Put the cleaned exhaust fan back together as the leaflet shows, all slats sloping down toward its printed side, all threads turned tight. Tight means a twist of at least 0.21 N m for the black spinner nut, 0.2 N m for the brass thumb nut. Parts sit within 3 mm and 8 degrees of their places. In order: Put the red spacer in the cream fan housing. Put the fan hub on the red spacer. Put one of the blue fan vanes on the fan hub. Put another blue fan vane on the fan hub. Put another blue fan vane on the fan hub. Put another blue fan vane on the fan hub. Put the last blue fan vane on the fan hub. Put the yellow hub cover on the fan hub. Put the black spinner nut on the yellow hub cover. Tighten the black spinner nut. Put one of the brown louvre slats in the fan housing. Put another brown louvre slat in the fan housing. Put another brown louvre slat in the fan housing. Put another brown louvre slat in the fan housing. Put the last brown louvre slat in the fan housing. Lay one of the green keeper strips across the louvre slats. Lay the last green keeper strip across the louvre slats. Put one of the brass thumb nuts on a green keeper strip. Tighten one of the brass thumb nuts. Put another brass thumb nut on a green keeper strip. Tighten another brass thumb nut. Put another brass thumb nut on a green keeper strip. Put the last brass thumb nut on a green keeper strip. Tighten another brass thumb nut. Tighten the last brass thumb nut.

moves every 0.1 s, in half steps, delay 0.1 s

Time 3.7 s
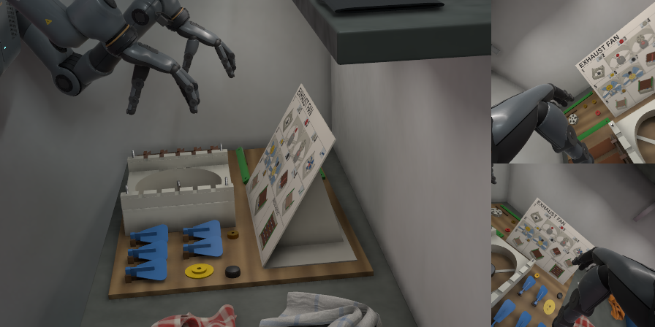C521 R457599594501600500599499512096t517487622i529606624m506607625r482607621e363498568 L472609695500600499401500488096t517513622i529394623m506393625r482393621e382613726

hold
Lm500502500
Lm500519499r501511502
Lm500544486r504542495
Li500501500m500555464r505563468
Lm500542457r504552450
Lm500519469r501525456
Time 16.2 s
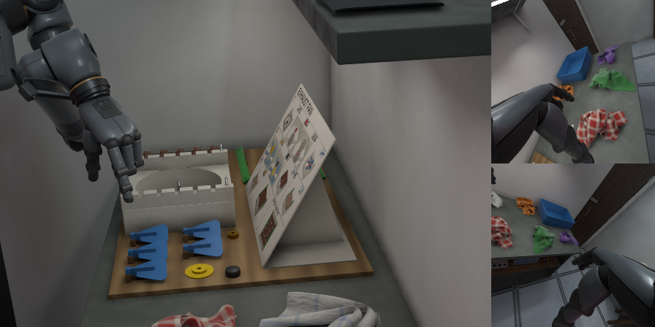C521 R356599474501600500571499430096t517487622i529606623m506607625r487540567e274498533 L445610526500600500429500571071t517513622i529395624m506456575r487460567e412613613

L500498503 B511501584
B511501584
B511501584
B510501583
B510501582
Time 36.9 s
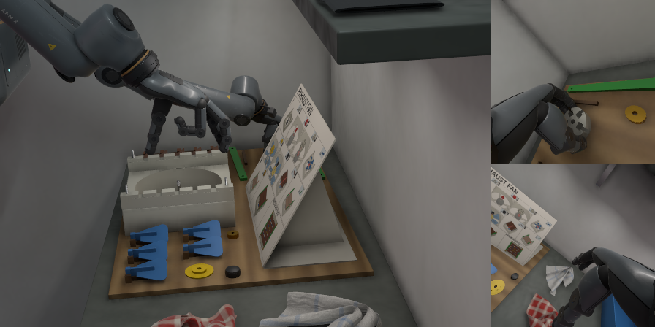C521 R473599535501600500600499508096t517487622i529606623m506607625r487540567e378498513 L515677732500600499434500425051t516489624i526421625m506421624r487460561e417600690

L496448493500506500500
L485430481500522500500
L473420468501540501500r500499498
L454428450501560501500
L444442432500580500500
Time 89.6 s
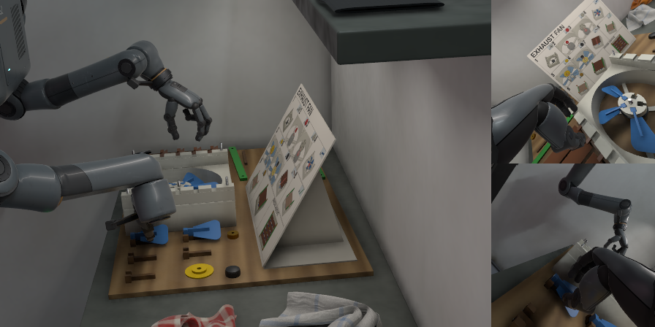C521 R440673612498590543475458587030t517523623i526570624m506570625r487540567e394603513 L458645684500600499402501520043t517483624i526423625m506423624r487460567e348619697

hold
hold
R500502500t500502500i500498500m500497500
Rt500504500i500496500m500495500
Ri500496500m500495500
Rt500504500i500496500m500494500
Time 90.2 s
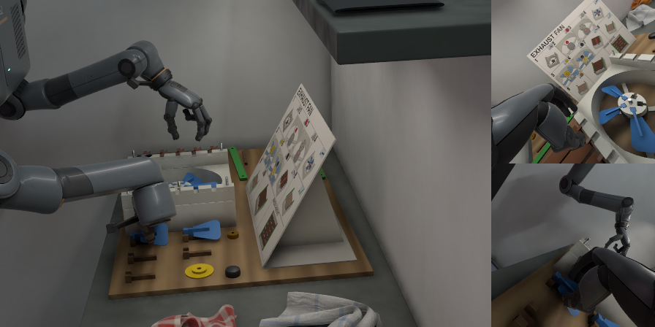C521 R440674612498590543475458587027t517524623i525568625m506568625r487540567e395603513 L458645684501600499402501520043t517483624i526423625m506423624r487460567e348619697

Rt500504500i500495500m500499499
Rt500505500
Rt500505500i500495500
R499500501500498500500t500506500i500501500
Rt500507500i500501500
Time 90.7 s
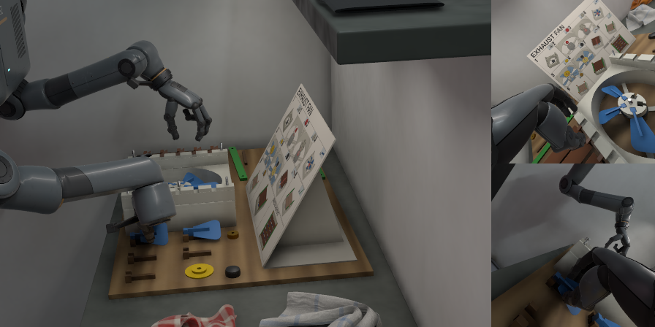C521 R440674611498591542475459587022t516526624i525563625m506566624r487540567e395603513 L458645684501600499402501520043t517483624i526423625m506423624r487460567e348619697

Rt500508499m500501500
Rt501509499
Rt501509499
Rt501509499
Rt501510499
hold
Rt501511498
Rt501512498
R500502506t501510497i500496499m500498499r500500499
Rt502514496i499493498m500496499r500500497
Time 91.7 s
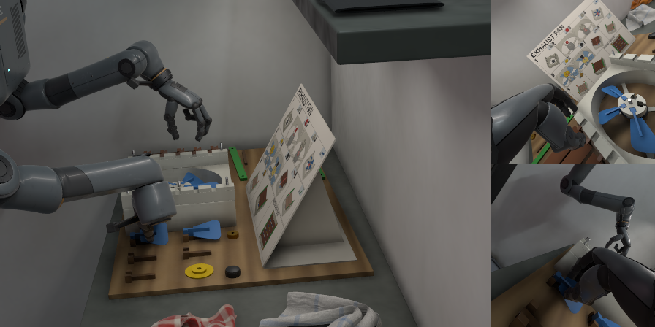C521 R440674611498591542474459588018t516532625i525566625m506568625r487540566e395603513 L458645684501600499402501520043t517483624i526423625m506423624r487460567e348619697

Rt502517495i499492498m500494499
Rm500495498r500500497
R500502506r500500497
R500500506t502515495r500500497
R500498506
R500496506r500500497
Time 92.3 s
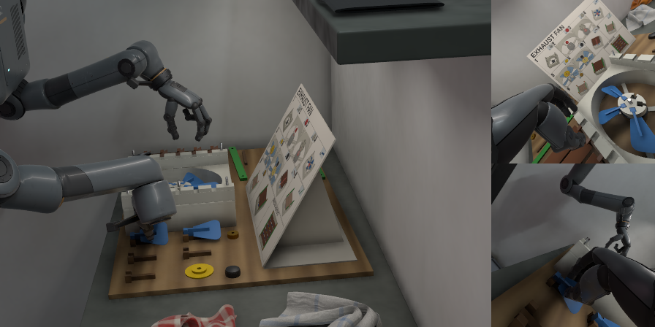C521 R440674611498591542474459588015t516534625i525565625m506567624r487541562e395603513 L458645684501600499402501520043t517483624i526423625m506423624r487460567e348619697

R500492506
R498486504
R499484501t502510497i499493498r500501498
R500486500i500496499m500498500
R500486500
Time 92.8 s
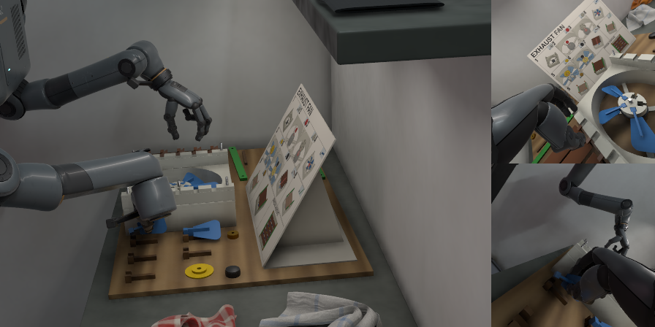C521 R440671612498591542474459587004t517542622i525561624m506564623r487541559e395602512 L458645684501600499402501520043t517483624i526423625m506423624r487460567e348619697

R500486500r500501499
hold
R500498500
hold
hold
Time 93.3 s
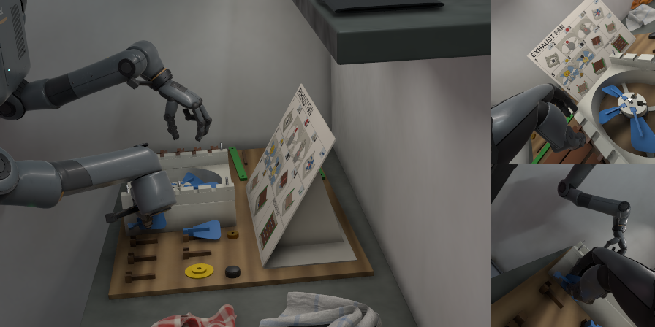C521 R440669612498591542474458587004t517542622i525561624m506563623r487542557e395601511 L458645684501600499402501520043t517483624i526423625m506423624r487460567e348619697

hold
R500474500
R501446501500502500500e507472478
R508420503494512500500e509458465
R512410508489524499500
R519422515483534499500
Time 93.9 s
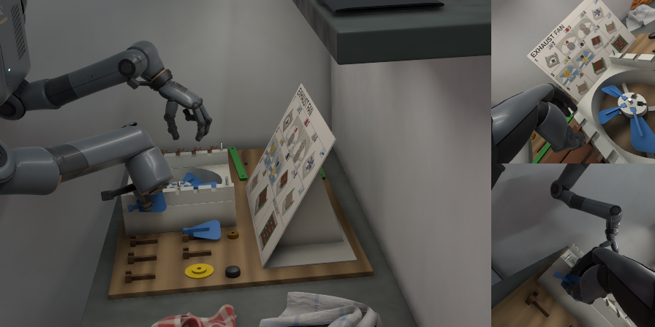C521 R442656612501592540480461590004t517542622i525561624m506563623r487542557e396596507 L458645684500600499402501520043t517483624i526423625m506423624r487460567e348619697

R523442522479544500500
R524452527479548500500e484528515
R528458534477554502500e475568544
R534470537473564506500
R536476543470572511500
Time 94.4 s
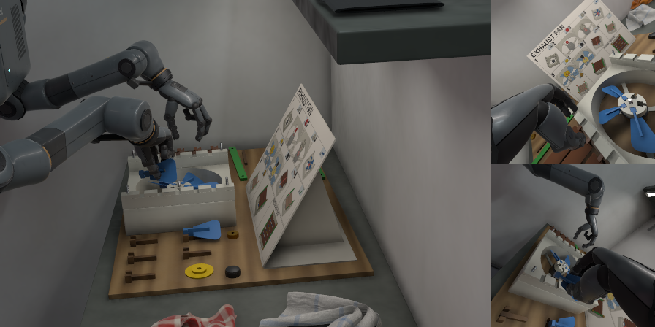C521 R449641618512598517522481596004t517542622i525561624m506563623r487542557e394598508 L458645684500600499402501520043t517483624i526423625m506423624r487460567e348619697

R537482553469580517500
R535490560468586524500
R527500565469590528500
R518510567474588531500e551514657
R510530561481580533500e554488616
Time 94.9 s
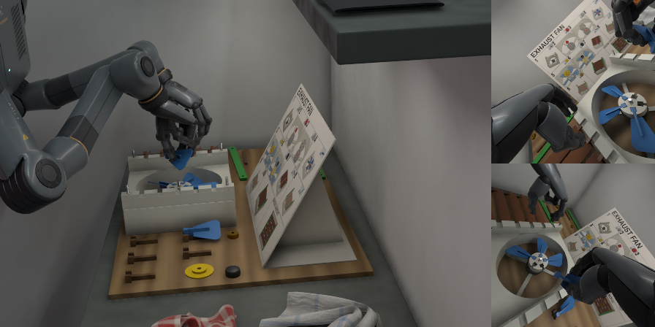C521 R457638632490599487584515553004t517542622i525561624m506563623r487542557e404616543 L458645684500600499402501520043t517483624i526423625m506423624r487460567e348619697

R502552550487568531500e557472572
R501576531492548521500e548472529
R501588516498528513500e537476502
R501576504500514506500t500506498m500498499e523484490
R499554501e507494493
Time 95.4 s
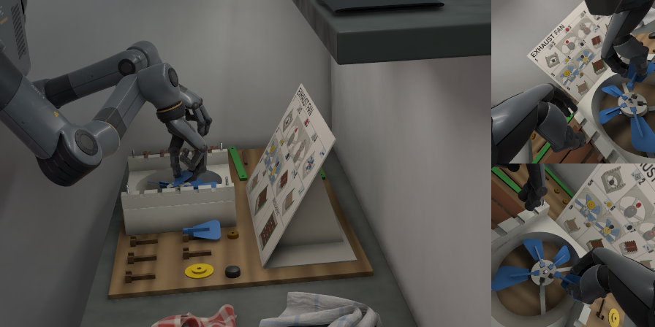C521 R457656642464593490593537508004t517542622i525561624m506563623r487542557e417611560 L458645684500600499402501520043t517483624i526423625m506423624r487460567e348619697

R497528500
hold
hold
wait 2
R500500500
hold
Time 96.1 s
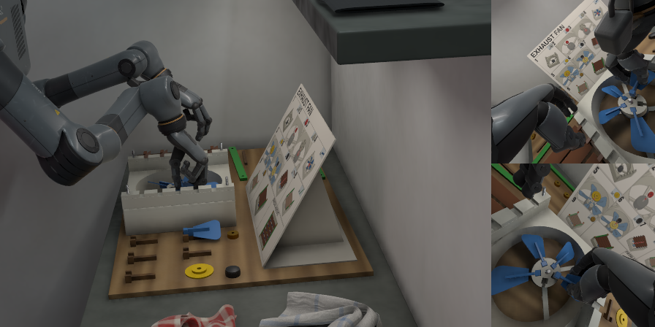C521 R457661642464593490593537507004t516542622i525561624m506563623r487542557e417610560 L458645684500600499402501520043t517483624i526423625m506423624r487460567e348619697

hold
R497506500503502500500
R494510500506504500500
R494514500504502499500
R499514501
R500508500
hold
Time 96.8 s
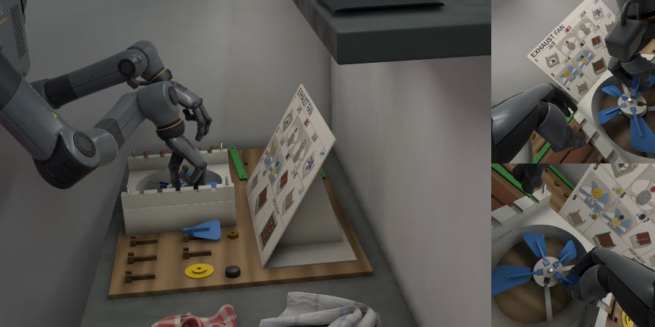C521 R456664642464593493593536507004t516542622i525561624m506563623r487542557e416611559 L458645684501600499402501520043t517483624i526423625m506423624r487460567e348619697

R500500500
hold
hold
hold
hold
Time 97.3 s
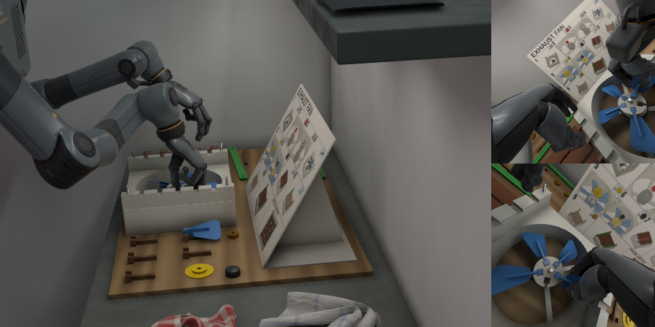C521 R456664642464593493593536507004t516542622i525561624m506563623r487542557e416611559 L458645684501600499402501520043t517483624i526423625m506423624r487460567e348619697

hold
hold
R500500500
R500506500
R501514501500496500500
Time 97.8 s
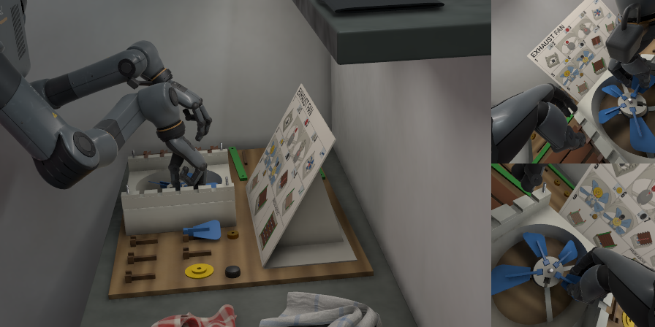C521 R456664642464593493593536507004t516542622i525561624m506563623r487542557e416611559 L458645684501600499402501520043t517483624i526423625m506423624r487460567e348619697

R508516503500478500500
R518514508500456500500
R525508512500440500500
R526504517501430501500t502506499m500497499
R524500521501426501500e541464506
